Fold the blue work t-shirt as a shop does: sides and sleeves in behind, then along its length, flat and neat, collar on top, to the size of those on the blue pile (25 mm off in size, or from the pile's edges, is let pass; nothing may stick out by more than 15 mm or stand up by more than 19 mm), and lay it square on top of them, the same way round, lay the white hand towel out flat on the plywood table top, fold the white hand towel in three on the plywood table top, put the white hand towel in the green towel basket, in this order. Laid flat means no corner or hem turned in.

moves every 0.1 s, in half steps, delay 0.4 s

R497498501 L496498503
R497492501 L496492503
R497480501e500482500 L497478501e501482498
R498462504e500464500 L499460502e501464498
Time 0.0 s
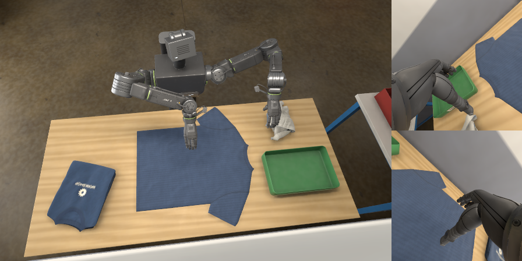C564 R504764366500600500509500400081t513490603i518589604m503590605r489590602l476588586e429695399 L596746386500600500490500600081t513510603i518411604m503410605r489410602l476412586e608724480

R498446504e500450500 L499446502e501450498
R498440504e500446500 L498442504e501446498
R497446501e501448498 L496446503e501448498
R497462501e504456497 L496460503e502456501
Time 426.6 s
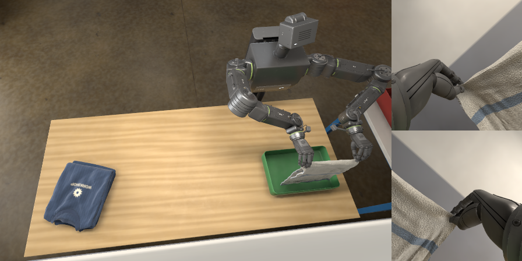C564 R630740323514567427512426434002t514530604i518545606m503545608r489538602l477539592e553693375 L688740329507567426493574567000t514470604i518458606m503462606r489462602l477460592e737721431

hold
hold
hold
hold
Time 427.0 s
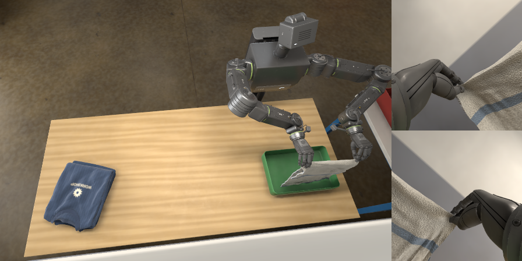C564 R630740323514567427512426434002t514530604i518545606m503545608r489538602l477539592e553693375 L688740329507567426493574567000t514470604i518458606m503462606r489462602l477460592e737721431

hold
R497508496502500501500 L497508496502500501500
R498518492504498502500 L498518492504500500500
R498526487 L498526487
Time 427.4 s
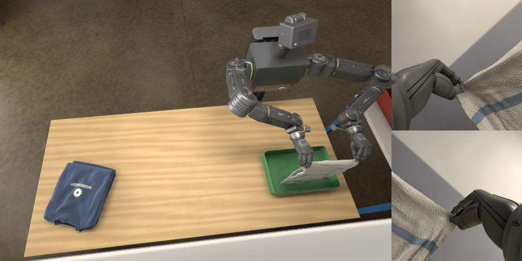C564 R630740323514567427512426434002t514530604i518545606m503545608r489538602l477539592e553693375 L688740329507567426493574567000t514470604i518458606m503462606r489462602l477460592e737721431

R497528485504498500500 L497526485504500500500
R498526487506498501500 L498526487506500501500
R498524490506496501500 L498524490506500501500
R498524492506496501500e500510496 L498524495507500499500
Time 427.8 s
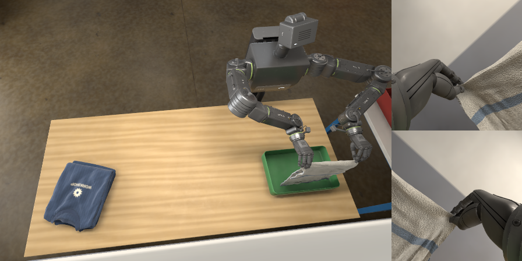C564 R630742322514568428513427433002t514530604i518545606m503545608r489538602l477539592e553694374 L688742327507568427493573568000t514470604i518458606m503462606r489462602l477460592e736722430

R498524495504496500500 L498524495
R496522503504498500500 L498522504504500500500
R496520512504498500500 L497520510504500500500
R495518518504498500500 L497518519504500500500
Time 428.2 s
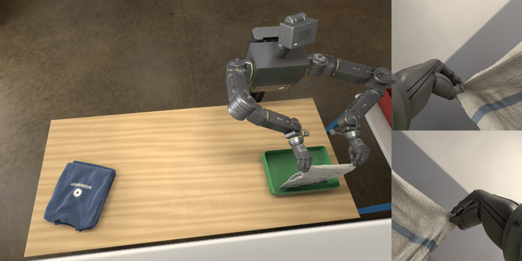C564 R630747319514571431515429431002t514530604i518545606m503545608r489538602l477539592e553697373 L688747325506571430493570571000t514470604i518458606m503462606r489462602l477460592e736723428

R496516520504498500500 L496516520504500500500
R496518520504498502500 L496516520
R495518522504498502500 L495518522504500500500
R495524527505498503500e501504498 L495522527506502501500
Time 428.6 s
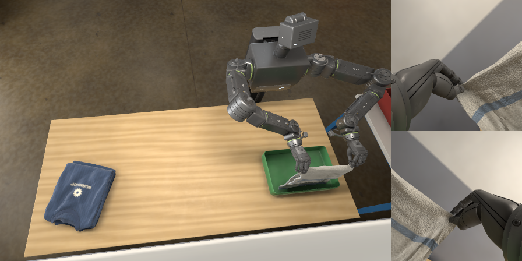C564 R630751321515573433516431429002t514530604i518545606m503545608r489538602l477539592e553698373 L688751326506573432493568573000t514470604i518458606m503462606r489462602l477460592e736723428

R494526533506498501500e501504498 L496526534507500499500
R493530539508498502500e499506497 L495530540509500500500
R494530542508496502500e504508497 L494530542509500500500
R494532542508496502500i496474486 L494532542509500500500
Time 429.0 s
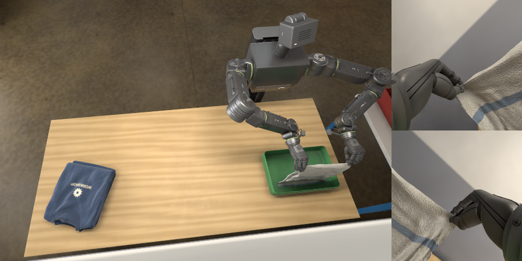C564 R629755324515575435518434427002t514530604i518544606m503545608r489538602l477539592e552700372 L688755330506575434493566575000t514470604i518458606m503462606r489462602l477460592e736724429

R494532542508496502500 L494532542509500500500
R494532542510498503500 L492532541509500500500
R494532542511498501500 L494532542509500500500
R494534542510498503500e514500499 L494532542509500500500
